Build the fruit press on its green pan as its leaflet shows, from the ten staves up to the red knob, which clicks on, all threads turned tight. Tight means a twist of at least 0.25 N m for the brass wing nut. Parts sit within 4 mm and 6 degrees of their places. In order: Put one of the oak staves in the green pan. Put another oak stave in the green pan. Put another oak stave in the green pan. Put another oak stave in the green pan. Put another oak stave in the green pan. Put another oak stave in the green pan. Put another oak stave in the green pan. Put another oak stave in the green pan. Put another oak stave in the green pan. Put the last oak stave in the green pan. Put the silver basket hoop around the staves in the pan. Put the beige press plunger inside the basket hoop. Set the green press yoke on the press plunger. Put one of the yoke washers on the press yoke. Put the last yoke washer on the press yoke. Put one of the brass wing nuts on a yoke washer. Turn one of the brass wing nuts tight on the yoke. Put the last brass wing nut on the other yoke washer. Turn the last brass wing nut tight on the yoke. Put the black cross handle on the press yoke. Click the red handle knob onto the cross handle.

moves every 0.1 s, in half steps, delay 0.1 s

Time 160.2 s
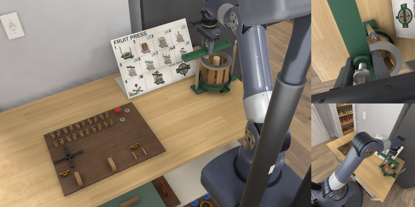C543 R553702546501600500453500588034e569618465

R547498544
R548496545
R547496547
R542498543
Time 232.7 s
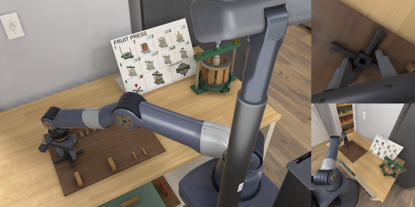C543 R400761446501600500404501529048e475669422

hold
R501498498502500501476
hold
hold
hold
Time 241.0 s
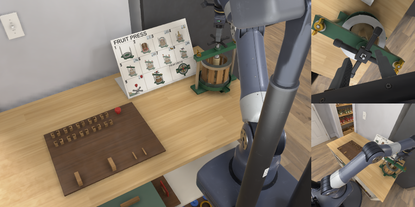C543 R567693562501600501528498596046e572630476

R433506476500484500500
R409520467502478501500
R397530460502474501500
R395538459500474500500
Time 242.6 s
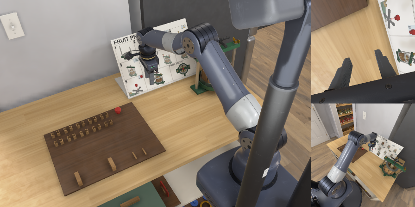C543 R483729527501600500460500592046e532634465

R400550455500476503500
R400550455499476502500
R402550457500478500500
R408548459500478500500
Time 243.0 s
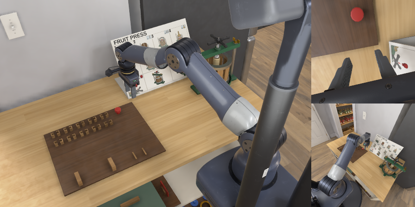C543 R461741517501600500444500583046e519647462

R429536467499482502500
R452524477500488503500
R477510487
hold
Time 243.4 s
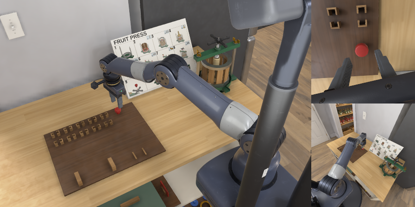C543 R446748511500600500434500575046e509661459

hold
hold
R503522500500500500496
R504544498500502500500
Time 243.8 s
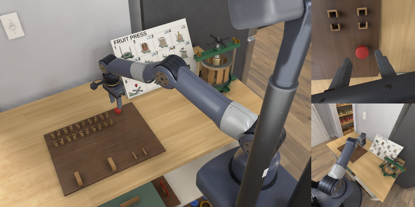C543 R446749511500600500434500576046e509661459

R504548498
R504536498
R503520500
hold
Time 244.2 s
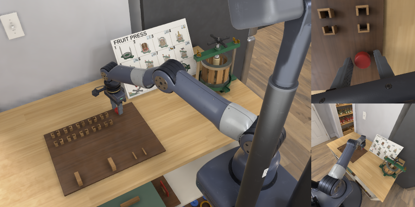C543 R447759510500600500435500576042e508666460

hold
hold
R503496500500500500475
hold
hold
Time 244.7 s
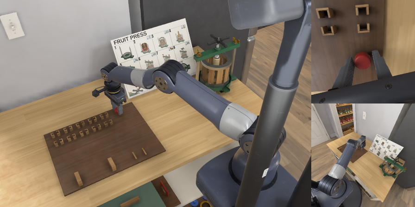C543 R447759510500600500435500576032e508667460

hold
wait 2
R501492498
R501478498
R512462501
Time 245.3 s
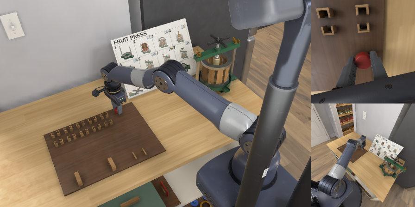C543 R447758510500600500435500576028e508667460

R527448508500504500500
R549438518500508500500
R579434529500514500500
R599434536500516500500
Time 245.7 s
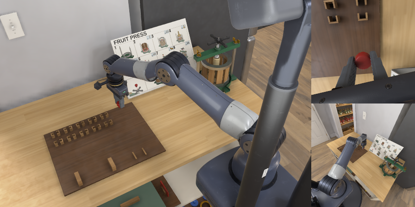C543 R452748513500600500437500578028e512656460

R605438538500518500500
R606440540500518500500
R605440538498518499500
R605440538498518499500
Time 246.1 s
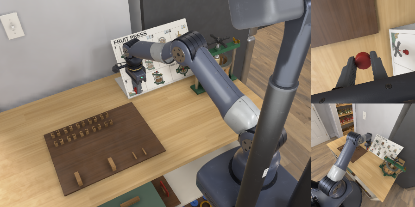C543 R474734521500600501449499586028e525639462

R605440541500518500500
R603438540500518500500
R605436538500518500500
R605436538500518500500
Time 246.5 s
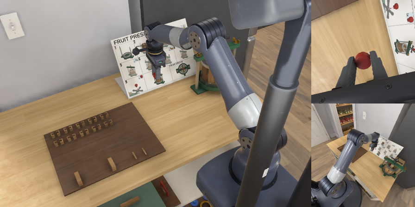C543 R497721530499600500461500592028e539628464

R603438540498518499500
R603440540498518499500
R606438540500518500500
R605442538500518500500
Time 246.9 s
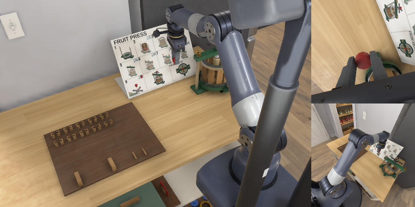C543 R519707540499600499474500597028e551623465

R608444541501518498500
R606450542501518498500
R608452541500520500500
R609456542500520500500
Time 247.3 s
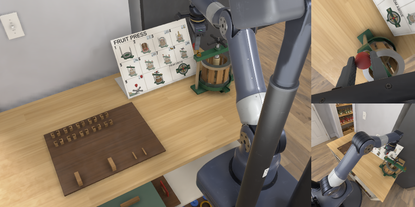C543 R543695549499600500488500599028e562622467

R609462542501518498500
R597472538500516497500
R573482529501512498500
R543490516501506498500
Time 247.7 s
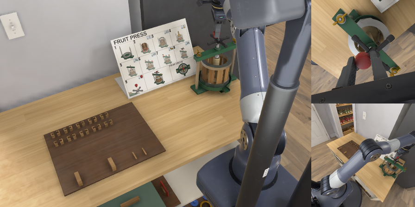C543 R566687559499600500502500600028e572627474

R519494505
hold
hold
hold
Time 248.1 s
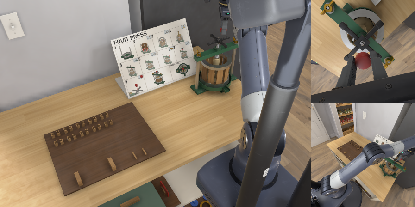C543 R572686561500600500505500600028e574630476

hold
R500498497
R498498496
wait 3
R489512501
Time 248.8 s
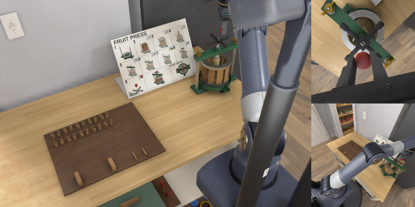C543 R571686561500600500505500600028e574630476

R478522503
R480524502
R490518500
R498514499
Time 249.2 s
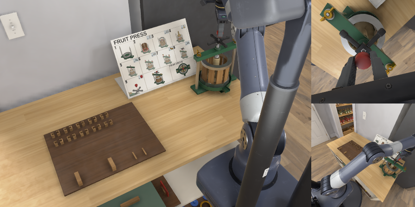C543 R568690562500600500505500600028e572631477

R501510498
R501510498
R500514497
hold
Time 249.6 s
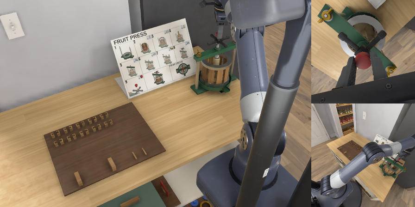C543 R568692562500600501505499600028e572631477

hold
R500506497
R500512497
R500516497
R500522497
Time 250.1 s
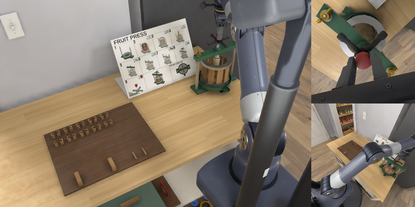C543 R568694562500600501505499600028e572631477

R500524497
R500526497
hold
hold
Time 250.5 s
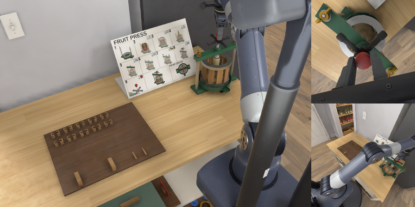C543 R568694562500600502505498600028e572631476

R500520497
R498512496
R498506496497500500500
R498498496
R498496496
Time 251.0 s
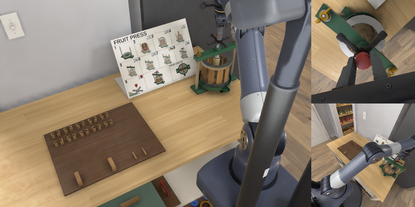C543 R568694562500600501505499600028e572631476

R498492496
hold
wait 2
R498492496499500502532
hold
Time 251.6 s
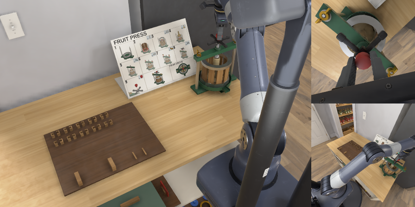C543 R568694562500600501505499600028e572631476

hold
R501498498498500499500
R502498497
hold
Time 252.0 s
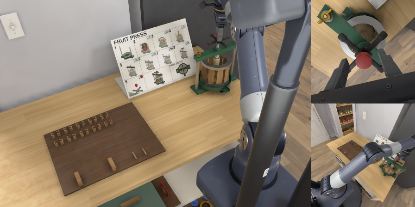C543 R567693562500600500505500600060e572631477

R502486497
R501464498
R503446492
R507438485
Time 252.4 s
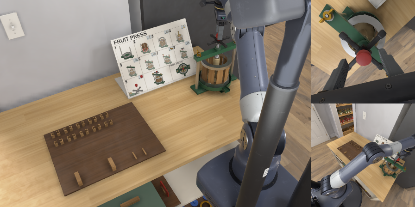C543 R568689562500600500505500600060e572631477

R516442467
R530460442
R542476416
R551484398
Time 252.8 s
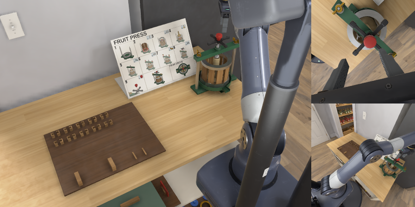C543 R571678555500600500505500600060e574622469

R551490403
R539494424
R524496453
R510498480
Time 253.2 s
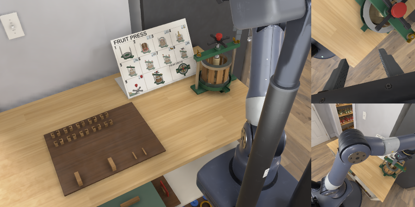C543 R581676535500600501505499600060e578607450

hold
hold
hold
hold
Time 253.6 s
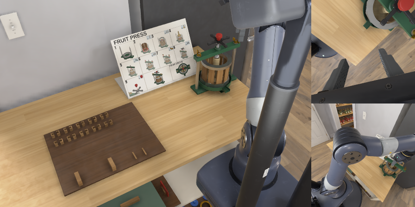C543 R583675533500600500505500600060e579606448

hold
hold
hold
hold
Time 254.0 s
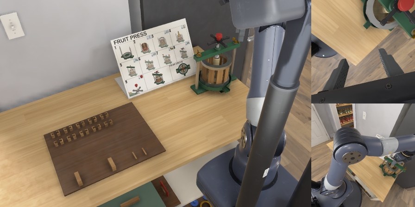C543 R583675533500600500505500600060e579606448

hold
hold
hold
hold
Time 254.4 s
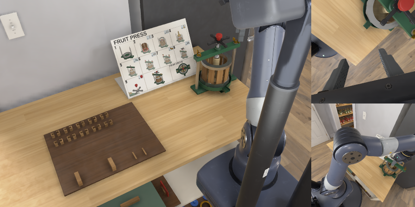C543 R583675533500600500505500600060e579606448

done
